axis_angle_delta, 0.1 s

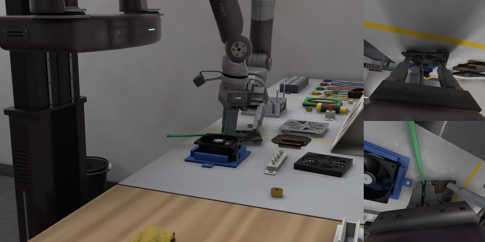R 368 69 853, -11 7 -99, -52 84 12, 11. L 384 134 854, -1 -71 -70, 100 -2 0, 71. Base. Camera 722 -1064 1163, -38 89 -23, 92 39 0

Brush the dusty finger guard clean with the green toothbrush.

right position: 2.6 1.8 -0.2; rotation: -0.28 0.93 0.25 0.2; gripper: 0.0
left position: 0.0 -0.1 -0.8; rotation: 0.91 -0.41 -0.06 0.8; gripper: 7.1
base: 0.0 0.0 0.0
